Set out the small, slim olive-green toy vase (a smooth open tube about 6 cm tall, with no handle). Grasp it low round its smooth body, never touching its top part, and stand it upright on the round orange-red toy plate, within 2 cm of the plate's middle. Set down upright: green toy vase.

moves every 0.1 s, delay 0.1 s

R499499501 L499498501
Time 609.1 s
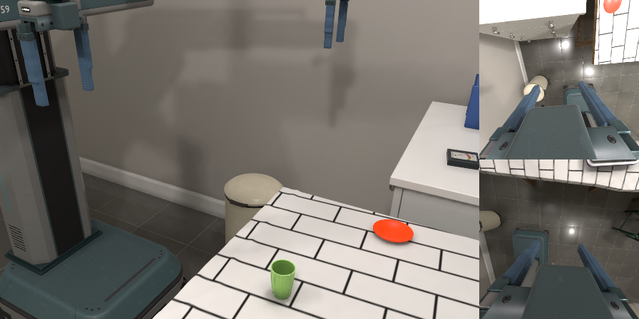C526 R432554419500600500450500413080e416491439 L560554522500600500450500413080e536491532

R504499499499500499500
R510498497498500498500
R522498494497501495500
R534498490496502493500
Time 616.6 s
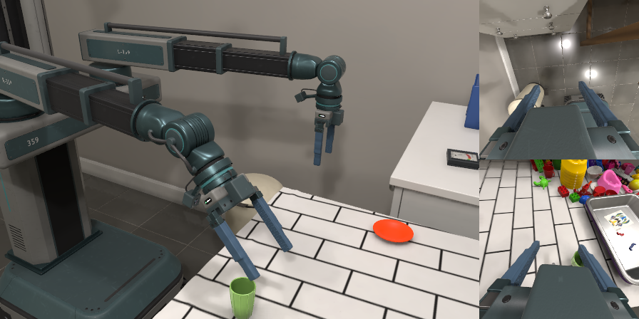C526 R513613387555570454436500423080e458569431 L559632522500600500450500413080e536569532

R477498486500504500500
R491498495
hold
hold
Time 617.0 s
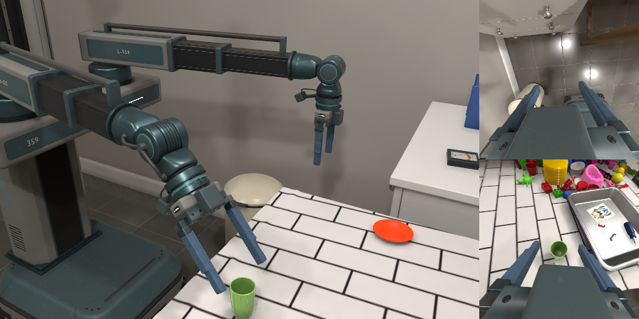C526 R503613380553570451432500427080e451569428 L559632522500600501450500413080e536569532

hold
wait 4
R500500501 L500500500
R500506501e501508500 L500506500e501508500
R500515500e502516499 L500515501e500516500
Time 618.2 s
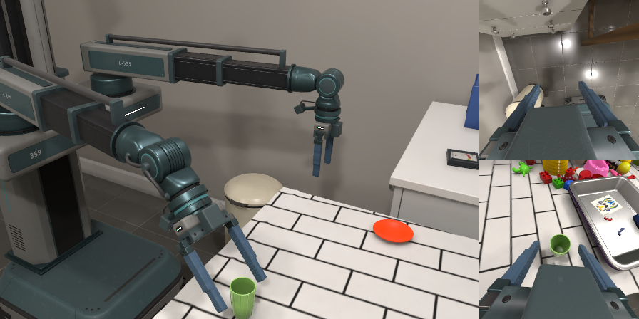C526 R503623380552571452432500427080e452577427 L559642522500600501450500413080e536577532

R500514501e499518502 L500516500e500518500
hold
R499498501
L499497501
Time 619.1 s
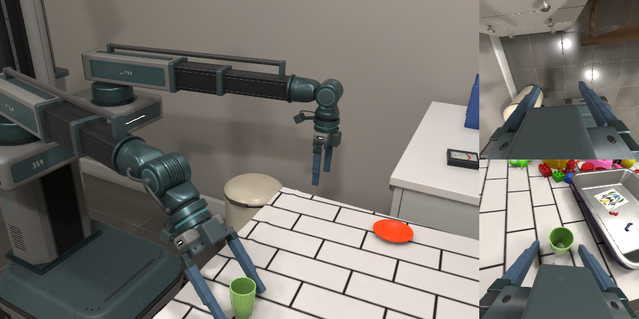C526 R503628380552570451432500427080e452584428 L559647522500600501450500413080e536584532

R497498501
hold
R499498500500500499464
R499498500
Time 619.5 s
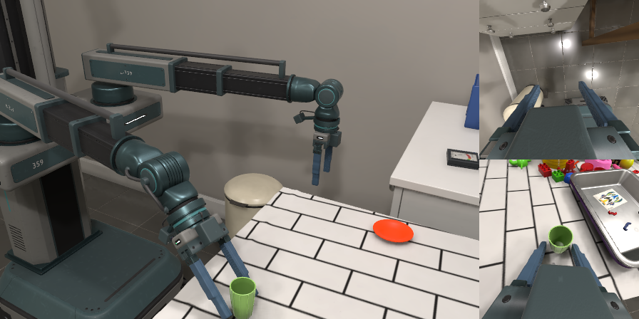C526 R502628380552570451432500427044e451584428 L559647522500600501450500413080e536584532

hold
hold
hold
hold
R500494501498499498496
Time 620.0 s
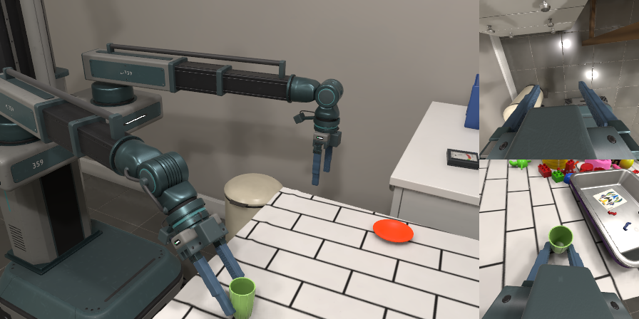C526 R502628380553569451432500427033e450584428 L559647522500600501450500413080e536584532

R501490503496499496500
R506486507495498495500
R514484512494497494500
R524485518495496494500
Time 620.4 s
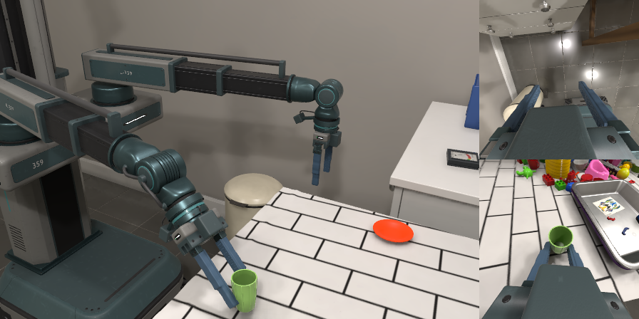C526 R504624382557564448433500426033e449584430 L559647522500600501450500413080e536584532

R531488522496495495500
R536492525497495497500
R540494528498494498500
R542496530499494499500
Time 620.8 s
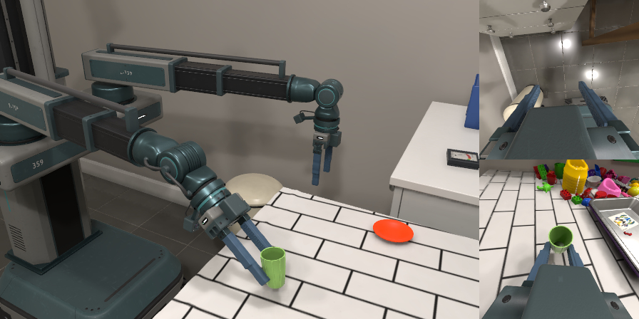C526 R518621392564558449438499421033e456584437 L559647522500600501450500413080e536584532

R542497531500494499500
R543497531500494499500
R543498530500493499500
R543499530500493500500
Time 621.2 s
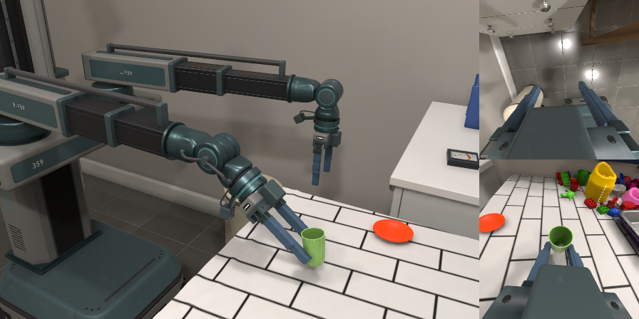C526 R536620405569557455446499416033e469584445 L560647522500600501450500413080e536584532

R543499530500494500500
R543500530501494500500
R542500529501494501500
R540501529500494501500
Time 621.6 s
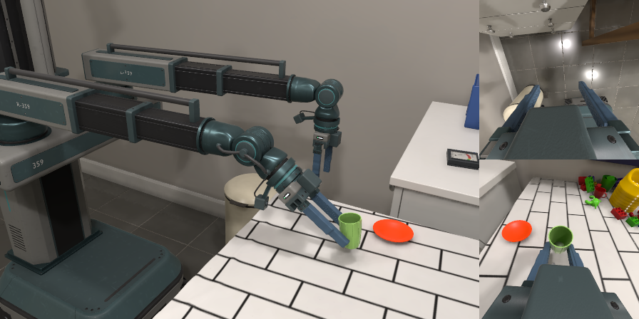C526 R553621416572557461452500412033e485584451 L560647522500600501450500413080e536584532

R539501528501494501500
R535501525501494501500
R531501522501495502500
R526502519501496502500
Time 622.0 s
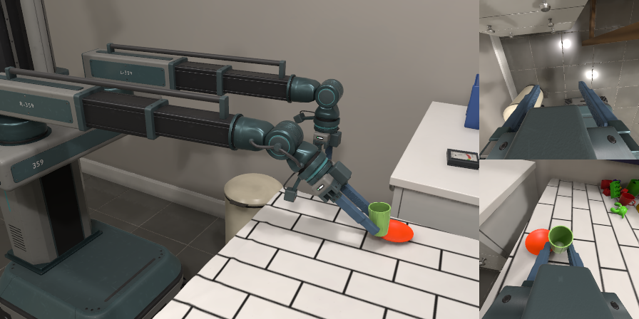C526 R571622428574560469461500408033e500584456 L560647522500600501450500413080e536584532

R521502515501497502500
R514501510
R509500507500498501500
hold
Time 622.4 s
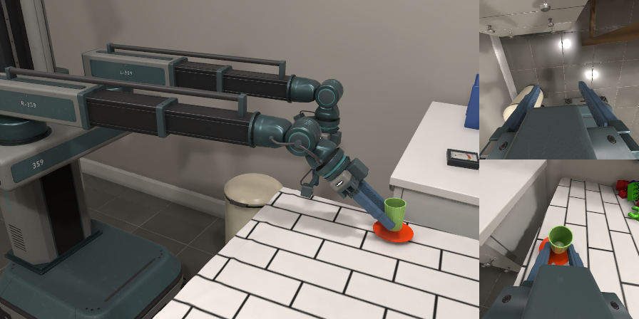C526 R579623434573562472464500407033e509584459 L560647522500600500450500413080e536584532

R501499501
hold
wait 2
R497500501501500501500
R495502503502500502500
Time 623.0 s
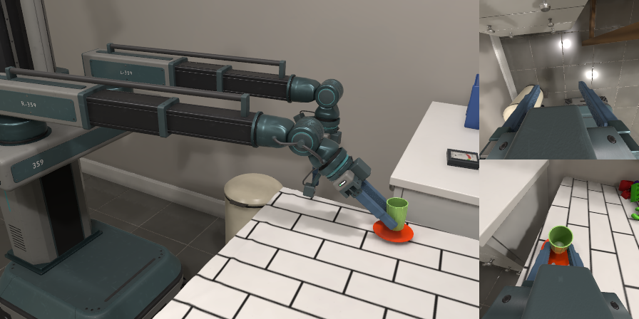C526 R580624435573562473465499406033e510584460 L560647522500600500450500413080e536584532

R496505502502500503500
R498506501502500504500
R499506501502500504500
R499503501501500503500
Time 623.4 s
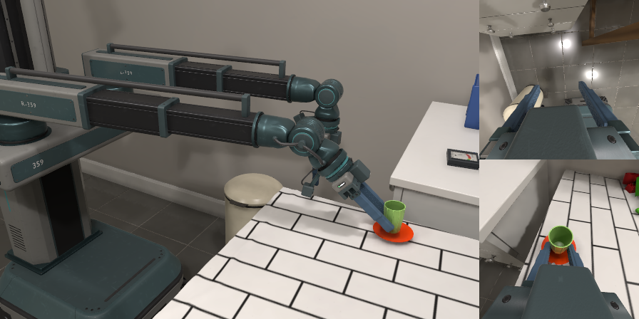C526 R579626435571566474465500406033e511584459 L560647522500600500450500413080e536584532

hold
hold
R500498500
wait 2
R499498500
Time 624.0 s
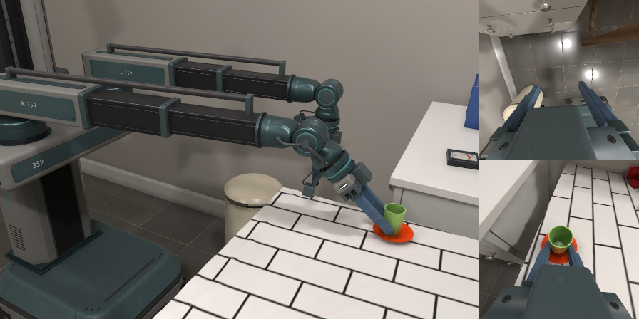C526 R579628435568569475465500406033e512584459 L560647522500600500450500413080e536584532

R499498500500500500510
R499498500500500500507
hold
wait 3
R496495501499500498500
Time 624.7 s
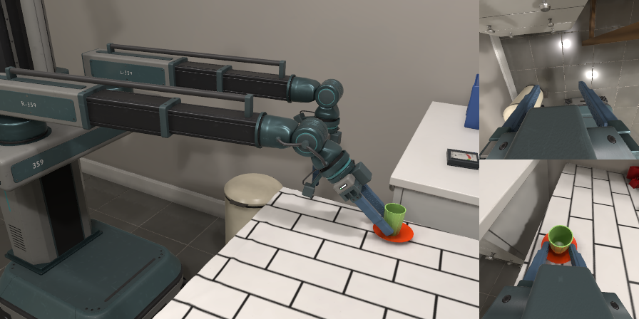C526 R579628435568569475465500406040e512584459 L560647522500600500450500413080e536584532

R491490503498500496500
R481485507497500493540
R470480512496500490500
R462479515496500490500
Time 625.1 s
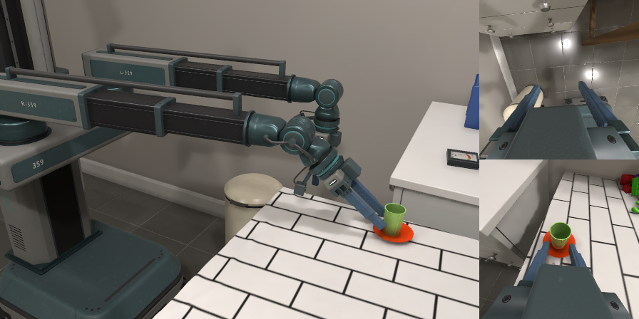C526 R574624437573563473465500406040e506584461 L560647522500600500450500413080e536584532

R458481515497500491500
R461485514498500493500
R469490511499500496500
R481494507499500498500
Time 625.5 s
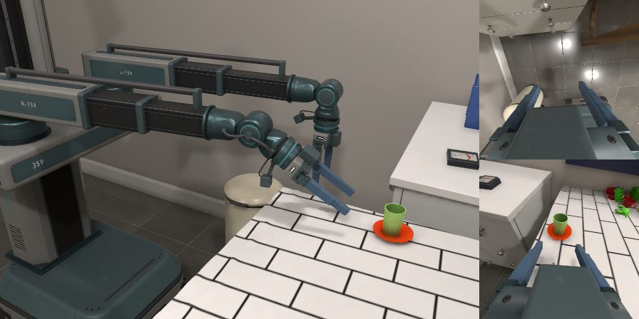C526 R557618443580553471465500406074e485584469 L559647522500600500450500413080e536584532

hold
R498498501
hold
hold
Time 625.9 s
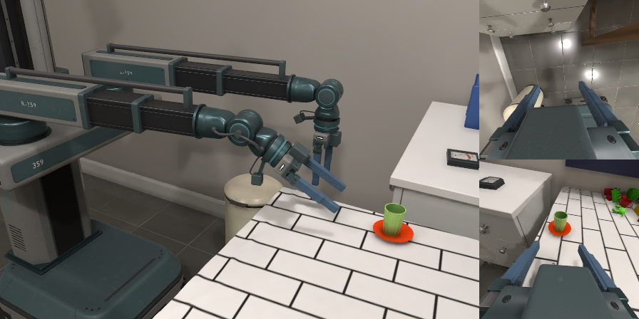C526 R554617445580552470465500406080e480584471 L560647522500600500450500413080e536584532

hold
hold
hold
hold
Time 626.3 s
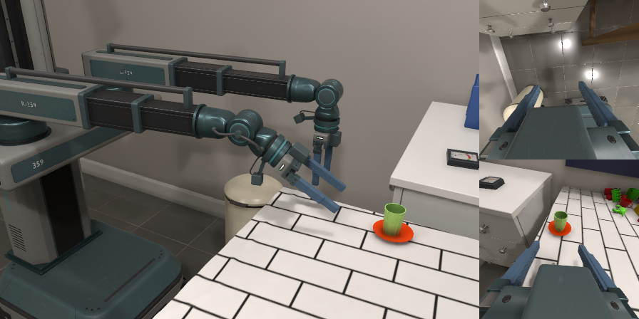C526 R554617445580552470465500406080e480584471 L560647522500600500450500413080e536584532

hold
